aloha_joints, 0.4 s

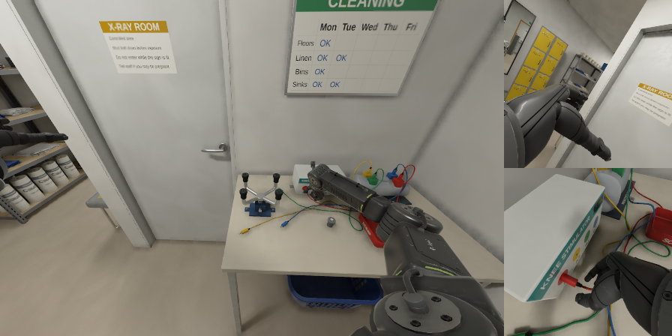R joints 40 64 -43 70 49 -69 135, 551 -577 54, 61 14 -78, -39 -80 -46, 14, tips 13 21 104, 12 58 105, 6 36 62, -8 34 56, -18 34 48. L joints 121 55 -101 125 24 -76 161, 578 175 493, 86 -48 -18, -51 -83 -23, 81, tips 13 10 103, 18 -89 104, 3 -89 105, -11 -90 102, -24 -88 86. Torso joints 773. Base. Head -28 33. Camera 133 -42 604, 74 -39 -55, -47 -88 0
[2.111, 0.957, -1.761, 2.182, 0.412, -1.318, 2.810, 1.00, 0.013, 0.010, 0.103, 0.018, -0.089, 0.104, 0.003, -0.089, 0.105, -0.011, -0.090, 0.102, -0.024, -0.088, 0.086, 0.704, 1.125, -0.750, 1.218, 0.862, -1.201, 2.361, 0.17, 0.013, 0.021, 0.104, 0.012, 0.058, 0.105, 0.006, 0.036, 0.062, -0.008, 0.034, 0.056, -0.018, 0.034, 0.048, 0.773, 0.000, 0.000, 0.000, -0.488, 0.575]

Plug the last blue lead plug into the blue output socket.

[2.111, 0.956, -1.761, 2.180, 0.413, -1.316, 2.809, 1.00, 0.013, 0.010, 0.103, 0.018, -0.089, 0.104, 0.003, -0.089, 0.105, -0.011, -0.090, 0.102, -0.024, -0.088, 0.086, 0.484, 1.478, -0.716, 1.521, 1.173, -0.763, 1.975, 0.17, 0.013, 0.020, 0.104, 0.012, 0.057, 0.105, 0.005, 0.036, 0.063, -0.008, 0.034, 0.056, -0.018, 0.033, 0.049, 0.773, 0.000, 0.000, 0.000, -0.485, 0.578]
